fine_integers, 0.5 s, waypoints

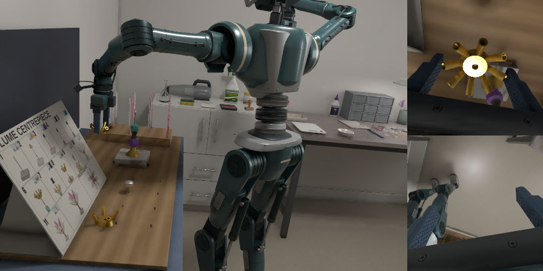R 313 -474 503, 0 0 -100, 0 -100 0, 110. L 344 502 165, 0 0 -100, 71 -71 0, 86. Base. Camera -784 1070 548, 69 -66 -30, -66 -74 11
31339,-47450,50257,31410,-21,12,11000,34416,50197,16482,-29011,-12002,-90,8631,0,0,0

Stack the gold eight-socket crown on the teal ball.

31345,-47472,50233,31420,-26,20,11000,32739,41001,26444,-30288,-8554,15,7632,0,1,1
